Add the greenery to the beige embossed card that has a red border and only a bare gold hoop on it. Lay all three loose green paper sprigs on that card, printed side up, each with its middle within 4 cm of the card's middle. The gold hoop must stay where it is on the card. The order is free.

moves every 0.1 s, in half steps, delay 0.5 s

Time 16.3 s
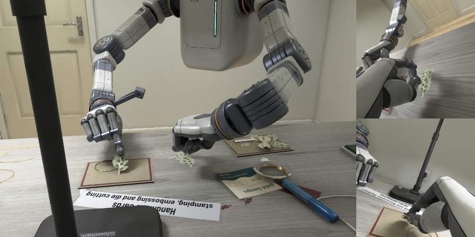C518 R468564388536564433495429429000t515539624i517550625m507545564r490542558l478541552e441525498 L505571387478595522566531432000t533422595i529390622m506459564r490462559l478463555e558524414

R500494494t501497500i499507501 L497508517500486500500
Rt501493499i498518501m500499504r500500502l500498502 L497506525499480499500i499504501
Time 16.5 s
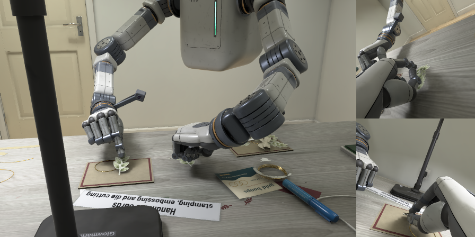C518 R468566389536564433495429430000t515539624i517550625m507545564r490542558l478541552e442526498 L505575388479595522565531430000t533422595i529390622m506459564r490462559l478463555e556524415

R500498500m500500506l501498503 L498506528499476499500i499505502
R497494509t500499500i499507499m500500506r500499506l500499505 L496508535500472497500i499506502
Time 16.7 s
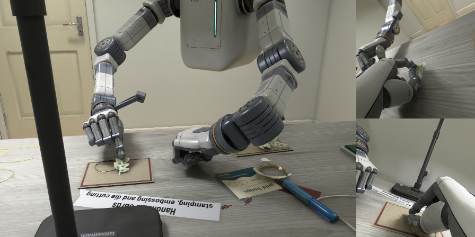C518 R468567389536564433495429429000t514537625i517549625m507545564r490542558l478541552e442526498 L505577388479595523565531431000t533422595i529389621m506459564r490462559l478463555e555524415

R492490517t500502500i500499499m500500502 L496508541500468497500
R493494513m500500502r500499505l500500503 L496506530499478499500e557512525
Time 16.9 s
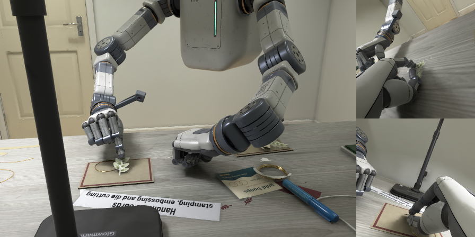C518 R468566389536564433495429429000t514535625i517549625m507545564r490542558l478541552e442526498 L504577389477595522567532433000t533422595i530387620m506459564r490462559l478463555e556525415

R499498504i500498500m500500502r500500502 L499506513e541484495
Rr500500502l501500502 L501508504i500506503e527472481
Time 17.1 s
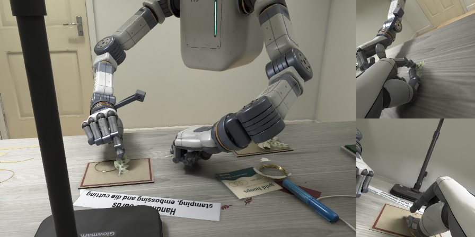C518 R468566388536564433495429429005t515532624i516559627m507544567r490542559l478540554e442526498 L504577392476595520572532438000t533422595i529387620m506459564r490462559l478463555e561530418

Rm499500502 L503508503500500497500e522470480
Li500507503e520472480
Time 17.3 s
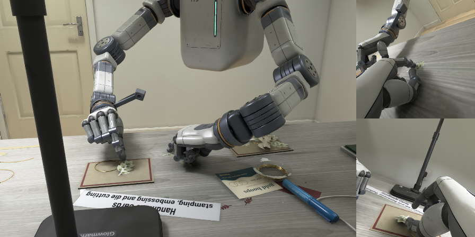C518 R467565390536564433495429429008t515531624i515564626m507544571r490541562l478539557e441526499 L504577395474595518578532446000t533422595i529387620m506459564r490462559l478463555e567534423

Le517472480
L503508503e515470481
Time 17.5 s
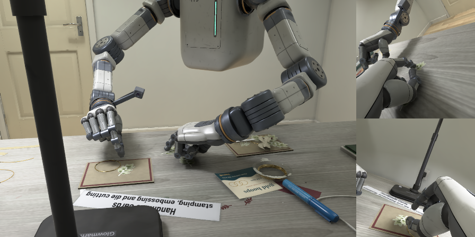C518 R467564391536564433495429429005t515532624i515562625m507544571r490540565l478539558e440526500 L503577397472595516582532452000t533422595i528388620m506459564r490462559l478463555e574536426

Li500508503e513470481
R497498503t500498500i500502500m500499501 L504510504499498496500e513472484
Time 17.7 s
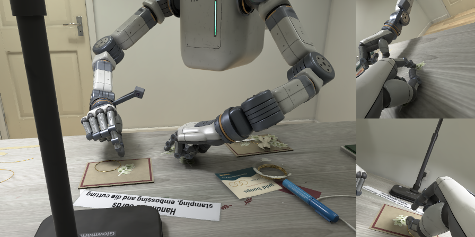C518 R467564391536564433495429429005t515532624i515561626m507544572r490541566l479539559e440526501 L503577397472595516582532452000t533422595i528388620m506459564r490462559l478463555e576533424

R495488526499498504500 L502510518499486496500e533478498
R492478551497496509500 L498510537499472496500i501509503
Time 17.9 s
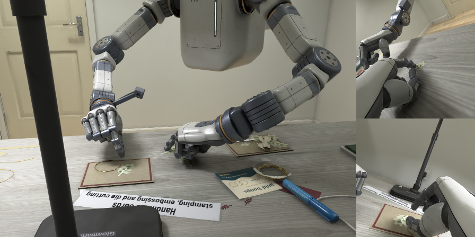C518 R467564391536564433495429429005t515532624i515561626m506544573r490541566l479539560e440526501 L503577397472595516581532452000t533422595i528388621m506459564r490462559l478463555e578530422

R497472567495492517500 L495512551499466496500
R504470574490490524500 L494514552499464496500i500509503
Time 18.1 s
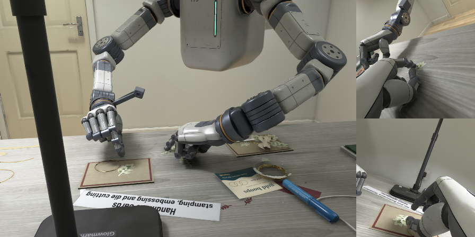C518 R467564391536564433495429429005t515532624i515561626m506544574r490541566l479539560e440526501 L503577397472595516581532452000t533422595i528388621m506459564r490462559l478463555e580527420

R507476585485490527500 L492514554499464496500
R507484593480490523500 L491514555500464494500
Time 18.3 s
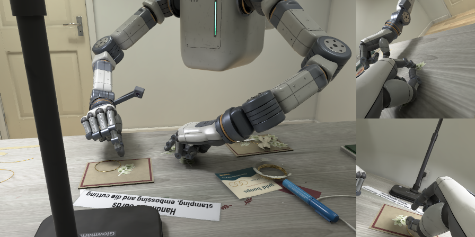C518 R466564392536564433495429430006t515531624i516562626m506544574r490541566l479539560e440526501 L503577397472595516583532454000t533422595i529388621m506459564r490462559l478463555e581524418

R505494583479492513500 L494514550500470494500i500509503
R502504566482494502500 L495514542501478496500i501510503
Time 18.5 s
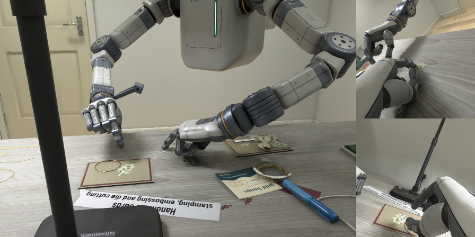C518 R465561398535565432500428430007t515530624i516562626m506543575r490541566l479539560e437526507 L502577401470595512588532464000t533422595i529389621m506459564r490462559l478463555e587522419

R501510557482496496500 L495514537501482496500
R501514559480498495500 L493512538501482496500
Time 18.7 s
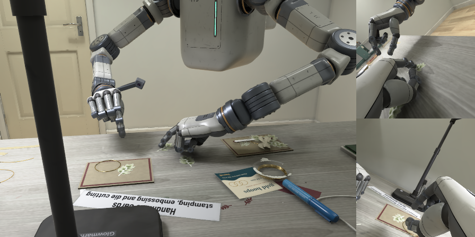C518 R466557409529565430512425435007t515530624i516562626m506543575r490541566l479539560e433525520 L501577407468595507592532479000t533422595i529389621m506459564r490462559l478463555e595519422

R498518562477500495500 L491512541501480496500
R499520564477500492500 L488510541500478494500i501510503
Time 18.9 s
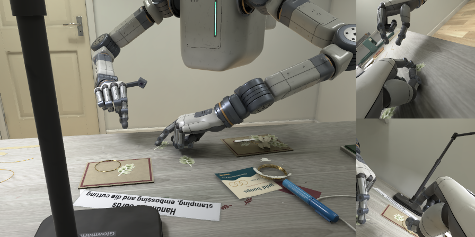C518 R466556417527562427518422440007t515530624i516562626m506543575r490541566l479539560e432525525 L499577411468595503594532489000t533422595i528389621m506459564r490462559l478463555e596518423

R498524565476498490500 L485510544500472494500
R498530568472498489500 L482510547500466494500
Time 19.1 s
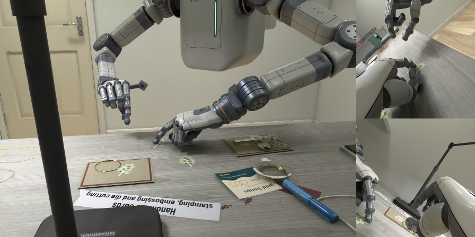C518 R466557425529555422518417448007t515530624i516562626m506543575r490541566l479539560e433525534 L498577415467594501594533498000t533422595i529390621m506459564r490462559l478463555e598516423

R498538559467500488500 L479510550500464494500e477586606
R499544541466500486500 L477510550501462496500i500508502e465578614
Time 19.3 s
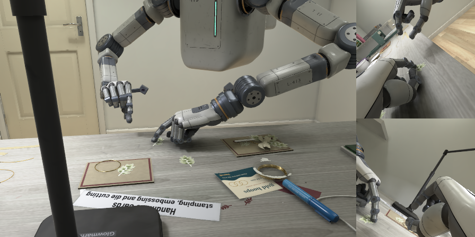C518 R466558430530550419517414453007t515530624i516562626m506543575r490541566l479539560e433526537 L497577418467594499594533503000t533422595i529390621m506459564r490462559l478463555e598517424

R499548524467498488500 L475508548501464496500
R500546511470498488500 L475508548501468493500
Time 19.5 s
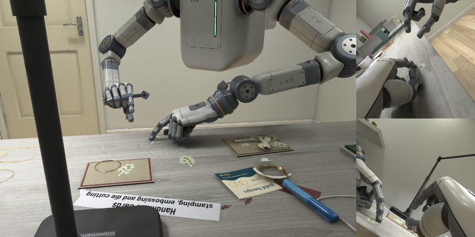C518 R466560439531539414514408463007t515530624i516562626m506543575r490541566l479539560e436528542 L495577423467594495593534515000t533422595i529391621m506459564r490462559l478463555e599528434

R501538504476500490500 L476508544503476494500i500507502
R501526501484500493500 L479508536501488496500
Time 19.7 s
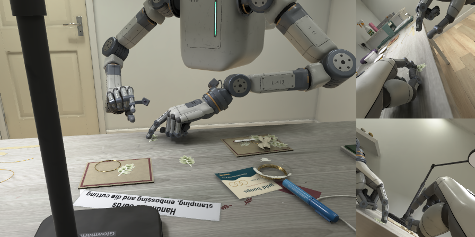C518 R466563444533531411511405471007t515530624i516562626m506543575r490541566l479539560e437529543 L493577426468594492591533524000t533422595i529391622m506459564r490462559l478463555e599533440

R500512500491500497500 L486510523501496496500
hold
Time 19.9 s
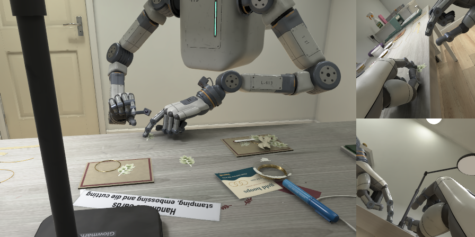C518 R466567448534517407506402484007t515530624i516562626m506543575r490541566l479539560e441534541 L491578431469594487587534537000t533422595i529392622m506459564r490462559l478463555e595541452

L501508504i500506502
hold
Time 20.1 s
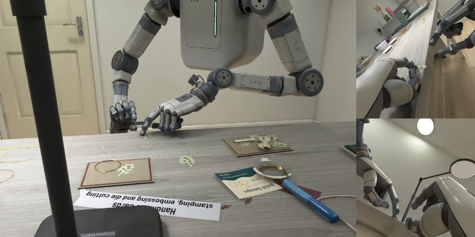C518 R466571449535506406502400494007t515530624i516562626m506543575r490541566l479539560e447540535 L488578436471594484582533546000t533422595i529393622m506459564r490462559l478463555e590547464

R500502500 Li500505502
Li500505502
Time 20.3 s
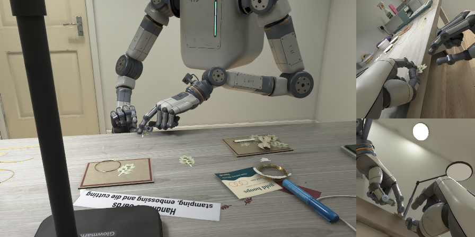C518 R466573450534501406500400499007t515530624i516562626m506543575r490541566l479539560e451544530 L486578439471594483581533549000t533422595i529393622m506459564r490462559l478463555e586549471

Li500504502
R501500496 Li500503502
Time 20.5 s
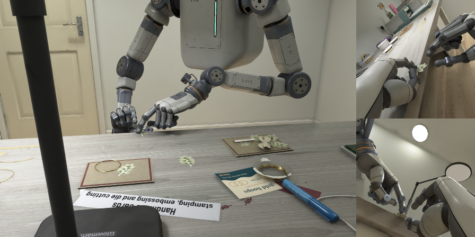C518 R466573450534500406500400500007t515530624i516562626m506543575r490541566l479539560e453544528 L486578439472594483581533549000t533422595i529393622m506459564r490462559l478463555e585549472

R506500491
R510500484 Li500503501
R512500479 Li500503501
R511500477t500504500i500495500 Li500503501
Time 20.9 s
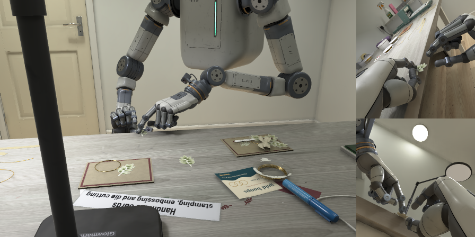C518 R466573450534500406500400500007t515530624i516562626m506543575r490541566l479539560e453544528 L486578440472594483581533549000t533422595i529392622m506459564r490462559l478463555e585549472

R508500480 Li499503501
R504502487t500504500i500494500
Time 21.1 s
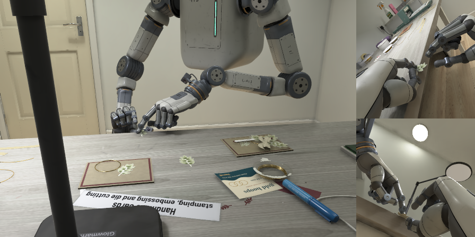C518 R466573449534500406500400500007t515530624i516562626m506543575r490541566l479539560e453544528 L486578440472594483581533549000t533422595i529391622m506459564r490462559l478463555e585549472

Rt500504500i501494500
R499500499i501494500 Li499504502
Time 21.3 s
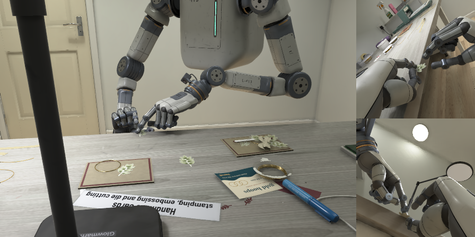C518 R468573447534500406500400500007t515530624i516562626m506543575r490541566l479539560e453545526 L486578440472595484581533549000t533422595i529390622m506459564r490462559l478463555e585549472

Rt500504500i501495499
Rt500504500 L503500500i500504501
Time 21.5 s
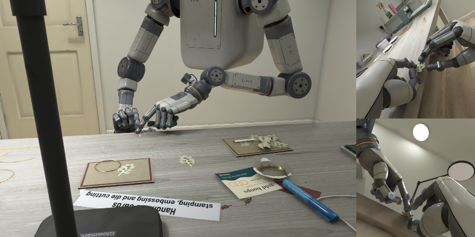C518 R469573444534500406500400500003t515533624i516559626m506543575r490541566l479539560e454545525 L486578440472595484581533549000t533422595i529389621m506459564r490462559l478463555e585549472

Rt500504500i500499500 L506492497i500505501
R500498500503500500500t500501500 L511478486500502497500
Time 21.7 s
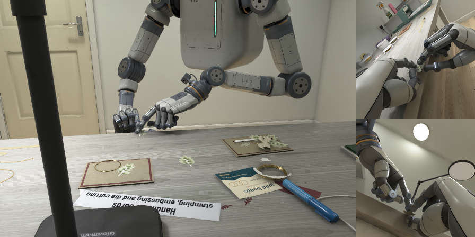C518 R469574444534500406500400500000t515535624i516557626m506543575r490541566l479539560e455545524 L486578440472595484581532549000t533422595i529389621m506459564r490462559l478463555e585549472

R501490499506500503500t500503499i501495498m500500499r500500499l500500499 L522460469500506497500
R500480497511500506500t500505498i501491497m500500497r500500497l500500497 L533460449501512499500i500498500
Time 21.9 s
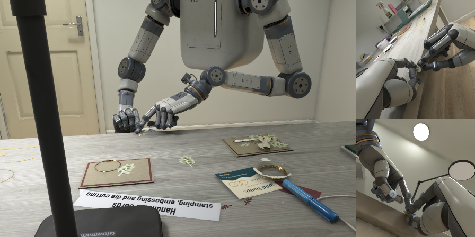C518 R469573444534500406500400500000t515537624i517553626m506543575r490541566l479539560e455545524 L486578440472595484581532549000t533422595i529389621m506459564r490462559l478463555e585549472

R500466494518500507500t501506498i501493497 L547478432501520499500i500497499
R500456489526500508500t501507498i501493498m500500497r500500497l501500497 L554490419501524499500i500497499
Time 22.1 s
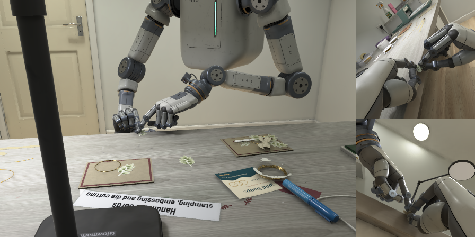C518 R469573444534500406500400500000t515539624i517552625m506543575r490541566l479539560e454545524 L486578440472595484581532549000t533422595i529390622m506459564r490462559l478463555e585549472

R500452480530500510500m501500497r500500497 L556492414500526500500
R498456470530500510500m501500497r500500497l501501498 L553494417501524501500
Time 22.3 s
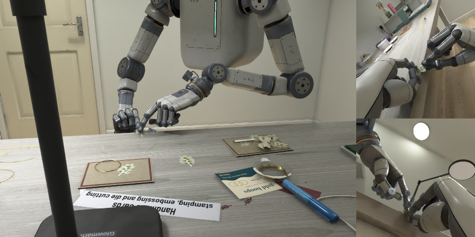C518 R469573444534501406500400499000t515539624i517553626m506543574r490541566l479539560e454545525 L488575438473595484582531548000t533422595i529394622m506459564r490462559l478463555e586549470

R497464460530500510500m500500497r500500497l500500498 L550494420503524500500
R498472459527500510500 L544494429501520499500
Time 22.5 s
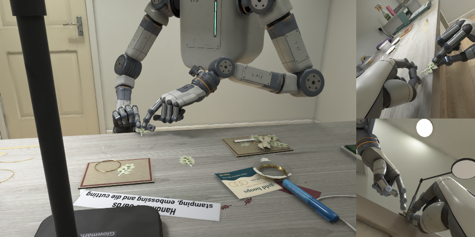C518 R469571443534507406503400494000t515539624i517551625m506543573r490541564l479539558e451543529 L492571432472595486585531543000t533422595i529392622m506459564r490462559l478463555e590547462

R497480466520500505500m500500497r500501498l500501498 L538494442500514500500
R497486475516500504500 L528496457500508500500
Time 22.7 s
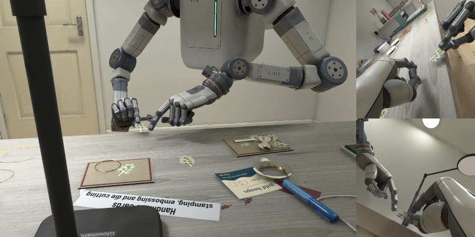C518 R469566442534518408506402483000t515539624i517551625m506543571r490541563l479539556e445539535 L498570422472595488589531535000t533422595i529391622m506459564r490462559l478463555e598538449

R497490477513502504500 L524498462501506499500
R498488479513502504500m500501499r500501499l500501499 L522500466501508499500
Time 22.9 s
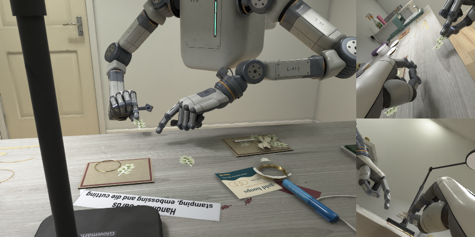C518 R468561437533533411510405469000t515539624i517550625m507543568r490540560l479540555e439532539 L504568412470595493592531524000t533422595i529390621m506459564r490462559l478463555e606518433

R498488470514500505500 L524498462499512499500
R495484448521500507500 L528496452499516499500
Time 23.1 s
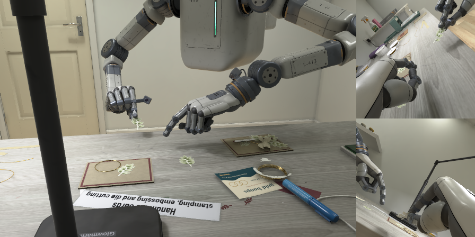C518 R468559433532540414513409462000t515539624i517550625m506543567r490541559l479540554e436530539 L508567406469595494593531518000t533422595i529390621m506459564r490462559l478463555e607507427

R495482425527500507500 L528496449500516500500
R492488408526500508500 L522494457501514501500
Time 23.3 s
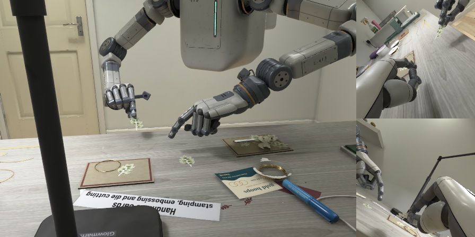C518 R468558431532544416514410458000t515539624i517550625m507543566r490541559l479541553e436529538 L510567402470595495594531516000t533422595i529390621m506459564r490462559l478463555e607505425

R489502403521502507500 L517496472501510501500
R489512400514502505500 L508498486
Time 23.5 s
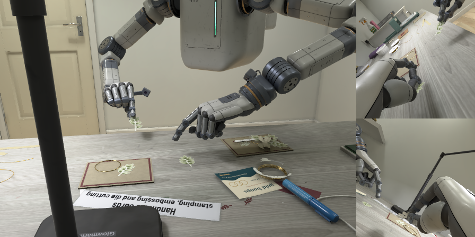C518 R468557429530549418515413453000t515539624i517550625m507544565r490542558l479541552e435528538 L512567399470595496594531513000t533422595i529390621m506459564r490462559l478463555e607502425

R490516401509500503500
R492516411506500503500
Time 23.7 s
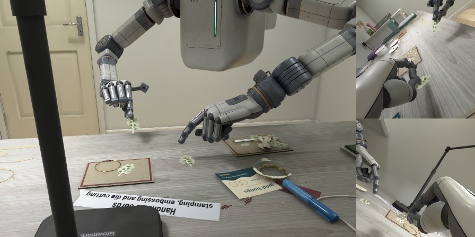C518 R467556422529557423517418446000t515539624i517550625m507544565r490542558l478541552e433527534 L516566393470595497595530507000t533422595i529390621m506459564r490462559l478463555e607503425

R492514425504502501500
R495510448504502501500
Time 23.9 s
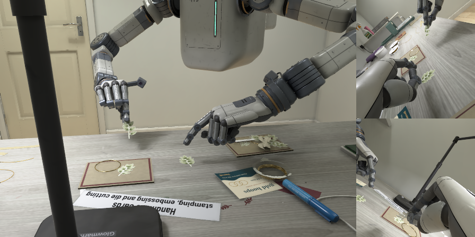C518 R466555412528564429520423439000t515539624i517550625m507544565r490542558l478541552e431524525 L518566389469595499595531503000t533422595i529390621m506459564r490462559l478463555e606506425

R497506469
hold
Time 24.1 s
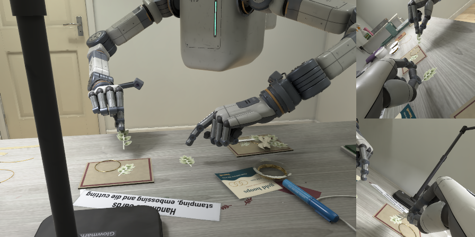C518 R465557401526568432521427435000t515539624i517550625m507544565r490542558l478541552e432522514 L519565388469595500595531502000t533422595i529390621m506459564r490462559l478463555e606507425

R500502497
hold
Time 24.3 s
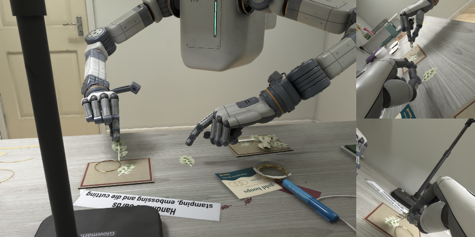C518 R465559392526570433522428434000t515539624i517550625m507544565r490542558l478541552e434519503 L519565388469595500595531502000t533422595i529390621m506459564r490462559l478463555e606507425

hold
R499510501 L499508501
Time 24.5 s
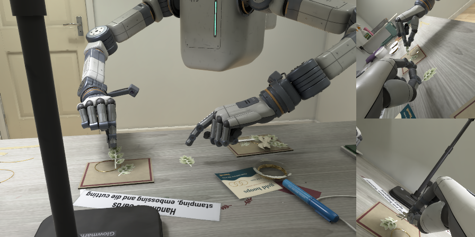C518 R464559387526571434521429432000t515539624i517550625m507544565r490542558l478541552e437517496 L519566388469595500595531502000t533422595i529390621m506459564r490462559l478463555e606507425

R497520506 L497520503
R497526509 L493534504
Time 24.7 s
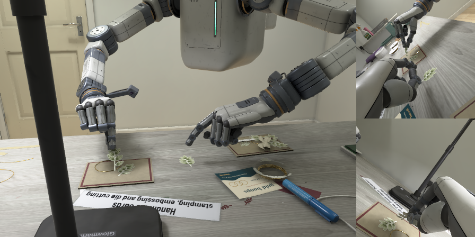C518 R464560386526571434521429432000t515539624i517550625m507544565r490542558l478541552e438517494 L519565388469595500595531502000t533422595i529390621m506459564r490462559l478463555e606507425

R497524511 L493542504
R497522511 L496538504
R497516509t501506498i500496499 L497532503
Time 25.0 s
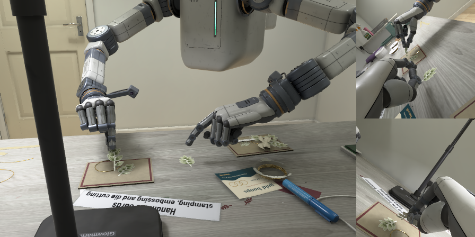C518 R464560386525571434521429432000t515539624i517550625m507544565r490542558l478541552e438517494 L519566388469595500595531502000t533422595i529390621m506459564r490462559l478463555e606507425

Rt500502499i500499499 L499524501
R500500497t500499500i500501500 L499516501
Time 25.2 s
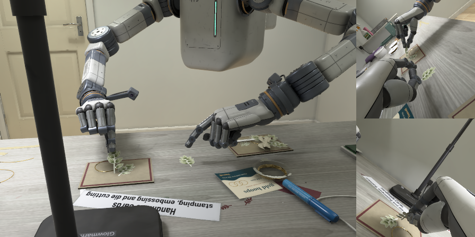C518 R464562387525571434521429432000t515539624i517550625m507544565r490542558l478541552e438518494 L518567388469595500595531502000t533422595i529390621m506459564r490462559l478463555e605508425

R500496494t500498500i499504501 L493512513
R500494494t501497499i499508501 L483508526i500503501
